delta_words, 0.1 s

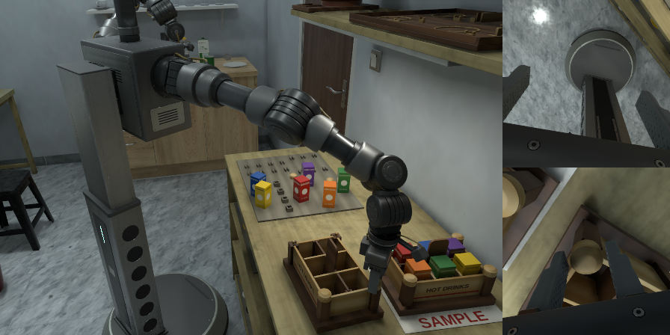R 284 663 674, -1 100 0, -51 0 -86, 39. L -309 390 1562, 0 100 0, 69 0 -72, 110. Base. Camera 770, -1 46 89, 100 2 0

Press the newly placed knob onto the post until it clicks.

R up 10 L right 0 B500500500
